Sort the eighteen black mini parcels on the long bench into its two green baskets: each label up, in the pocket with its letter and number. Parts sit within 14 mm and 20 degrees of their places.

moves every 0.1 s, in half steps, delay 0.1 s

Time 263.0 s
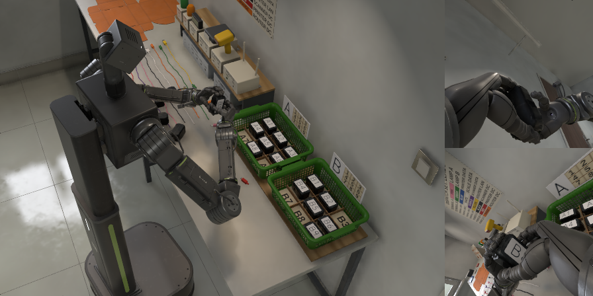C547 R502826615442500581578526556048t513508605i518569606m503569606r489569602l477567592e506833492 L498827616558500419479597485081t513509603i518416605m503416605r490416602l477422590e398840652

R498498496t500499500i500500499m500498500r500499500l499500500 L501498497t499496501i500503501m500501500r500501500
R498498496t500508500i500498500m500500499r500499500l500501500 Lt499500500i499500500m500499500r500499500
R498498496t500516498i500496499m500499498r500499500l500501500 Lt498501500i499499500m500498500r500498500l500499499
Rt501520497i500492499m500496498 Lt498501500i500498500m500498500r500497500l500498499
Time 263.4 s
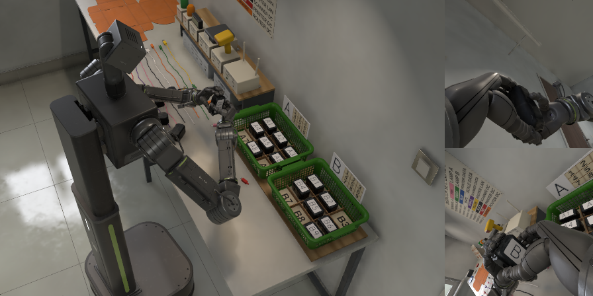C547 R502826614442500581578526556047t513509605i518568605m503569606r489568602l477566592e506832492 L499827616558500419478597485081t514512603i517414605m503415605r490416602l477422590e398840652

Rt501517497i500491499 Lt499501500i500498500m500497500r500497500l500497499
R498500496t500518497i500488499m501492499r501497499 Lt499502499i500495499m500494499r500494499l500494498
R506500486 L491500509t499506496i500491495m500490496r500490496l500489494
R517500471497500499500 L484502517504500500500t499506496i500489494
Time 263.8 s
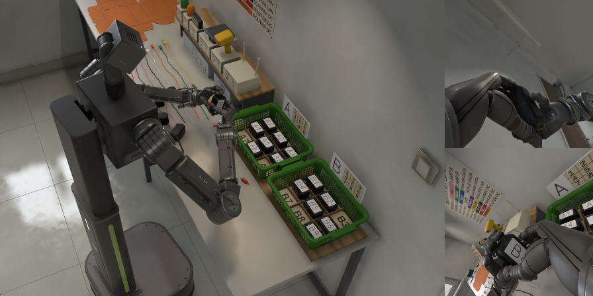C547 R503826614441500581578526556045t513510604i518567605m503568605r490568602l477566592e506832491 L499827616558500419479597485081t513516601i517409603m503409604r490409601l477416588e398840652

R534504451487504491500t500519497i499490499m500494499 L488510506519502506500t500503497i500493496l500492495
R550512432475510481500 L496518484535504511500t500499500
R566518410460514471500 L508528458552506518500l499497498
R579524395451518465500 L510534445564508524500t500493504i500505502m500505503r500504503l499503502
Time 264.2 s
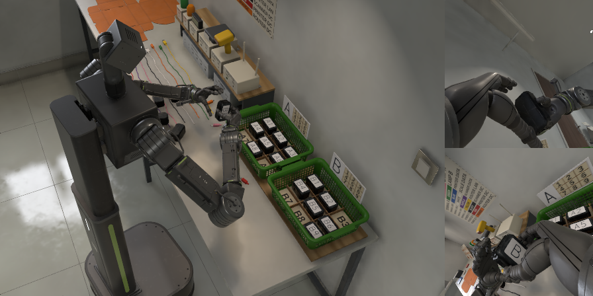C547 R511829603446516583583526549045t513509604i517567605m503568605r490568602l477566592e509822481 L498831615556518419473596502081t513518600i517405602m503404601r490404598l477408583e397835657

R591528388442518462500 L508540446571510524500
R599532391440516461500 L500544453574514523500l500503502
R608532400441510463500 L488548468575520520500
R616534407442504465500 L476550483574526518500
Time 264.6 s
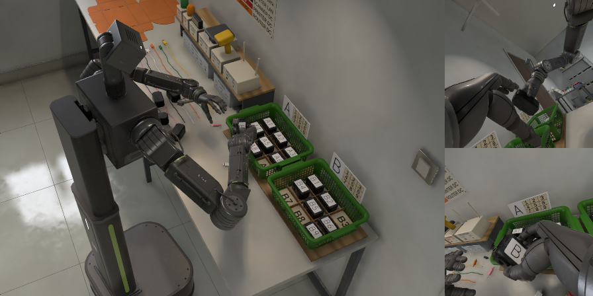C547 R529836584462555575593519533045t513509604i517567605m503568605r490568602l477566592e510804469 L498840606545558432462581544081t512512603i517413605m503408604r490408601l476411585e402822667

R623534415443500468500 L459550499573534515500
R624534417445496472500 L446552512569540512500
R618534410448492473500r500498500l501499500 L433552527566546511500
R608534400448488473500 L424552541562550511500
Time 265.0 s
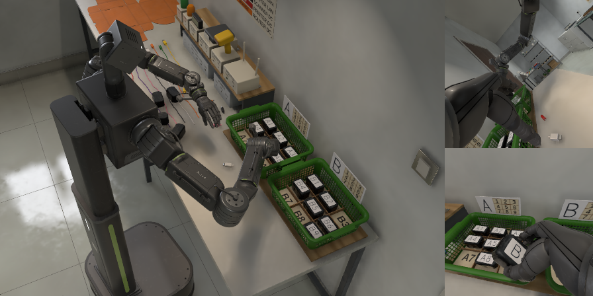C547 R551843568473581552595512529045t513509604i517567605m503568605r490568602l477566592e511799469 L490850608526585454471552580081t513512603i517413605m503409605r490408602l476411585e407806673

R598534389451486471500 L414550555558556508500
R588534381454486472500 L407550563554560508500
R578534375456486471500 L400548573547564509500
R569532375457484473500 L400546578544564511500
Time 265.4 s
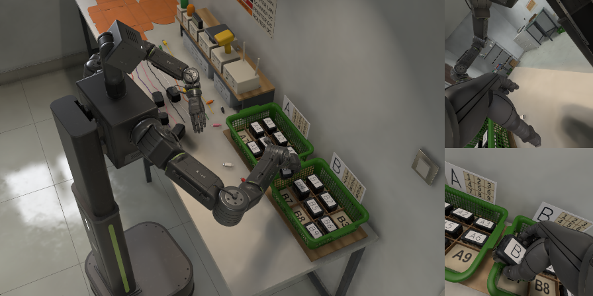C547 R568850547485596525594505535045t513509604i517567605m503568605r489568602l477566592e510796466 L474860619511597478501522598081t513512603i517413605m503409604r490408602l476411585e407798675

R558528385462486474500 L407540577537558510500
R548522401469488478500 L418532569531550509500
R535516424476490483500 L435524553524540508500
R523512443483492489500 L452516538517530507500
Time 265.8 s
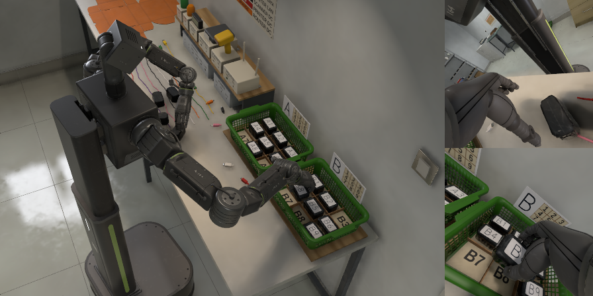C547 R578854528497600505591501542045t513509604i517567605m503568605r489568602l477566592e508792463 L459866632502600496531503595081t513512603i517413605m503409604r490408602l476411585e404795676

R510506468490496494500 L471510522509518504500
hold
hold
hold
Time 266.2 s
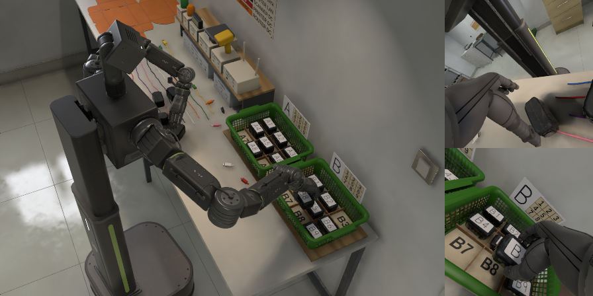C547 R580856524500600500590500543045t513509604i517567605m503568605r489568602l477566592e507792463 L456867635500600500538500592081t513512603i517413605m503409604r490408601l476411585e403794676

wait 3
R496496502 L496500502
L495500503
hold
hold
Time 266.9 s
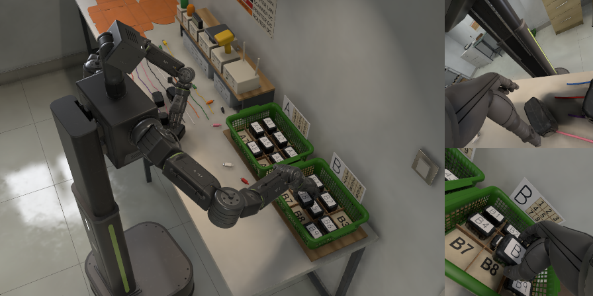C547 R580855524500600500590500543045t513509604i517567605m503568605r489568602l477566592e507792463 L456868635500600500538500592081t513512603i517413605m503409604r490408602l476411585e403794677

hold
R498512501 L497516499
R496530502498498501500 L498536501
R497558504496496502500 L496562502
R496576506496494502500e514532522 L497576504
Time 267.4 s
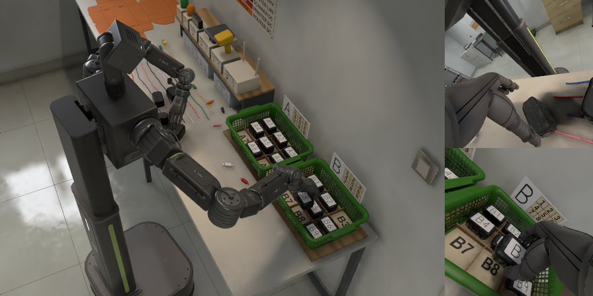C547 R580859524500600500590501544045t513509604i517567605m503568605r489568602l477566592e508794464 L456871635500600499538501592081t513512603i517413605m503409604r490408602l476411585e404797676

R497588504496494502500 L496574502502500499500
R497588504 L498560501t500497501i500502501m500503501r500504501l500502501
R496574502 L497536499t500491502i500508501m500509501r500510501l500506503
R496556500t499515498i500492499m500496499 L497518499t500488502i500507501m500512501r500513500l500508504
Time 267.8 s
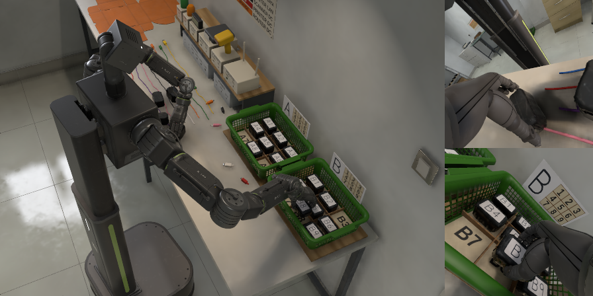C547 R580874525498600498588503547045t513509604i517567605m503568605r489568602l477566592e510801468 L456884635500600500538500592081t513511603i517414605m503410605r490410602l476412585e407802674

R496532500t500505500i500497500m500499500r500499500l500499500 Lt500497501i501497499m500512500r500511500
R497514499t500499500i500501500m500501500r500501500l500501500 Lt500504499m500511500r500511500l500503502
R498506501t500499500i500502500m500501500r500502500l500502500 L496502502t500492502i500503501m500499500r499500500l500503502
R498502501t500499500i500502500m500502500r500503500l500503500 L498500501t500481503i500509502m501499500r499500500
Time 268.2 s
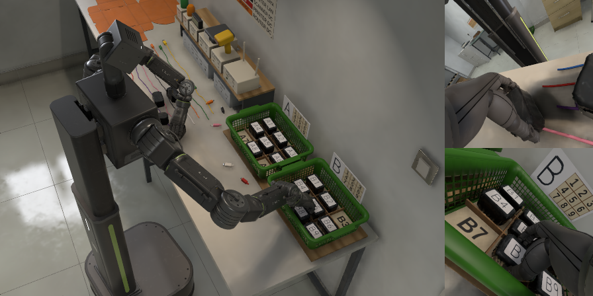C547 R580880525499600498588502547048t513508605i518568605m503568605r489568602l477566592e510803469 L455885635500600500538500592081t513512603i518413605m503421605r490423602l476418589e407803674

R498492501t500498500i500503500m500503500r500503500l500503500 L499486503t500471503i500513502m501499500
R498476501t500497500i500503500m500505500r500503500l500503500 L500468500m501504500r501502500
R498454501m500505500 L500438500498500501500t500480501i499511501m500507500r501504501
R496432500t500499500m500502500l500504500 L503414496496496502500
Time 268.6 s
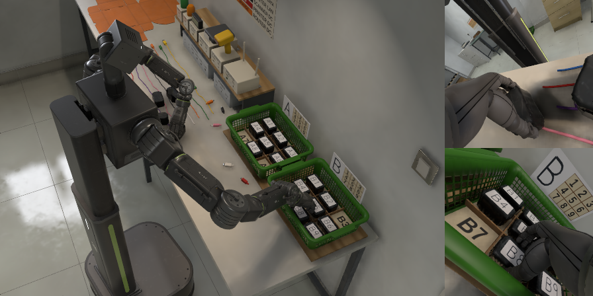C547 R580878525499600498588502547054t513505605i518572605m503572605r489572602l477570592e510801468 L456882635500600500538500592074t513503605i518417605m503417605r489419602l476421590e406800675

R492414506502500499500t499501500i500501500r500501500 L515390490486484503500e486456512
R485406519507500501500l500503500 L529376483474470506500r501503500e485460510
R473418552519498502500 L545366477463460507500e490466507
R459438582530498502500t500497500i500503500m500503500r500504500l500503499 L550362475460454509500
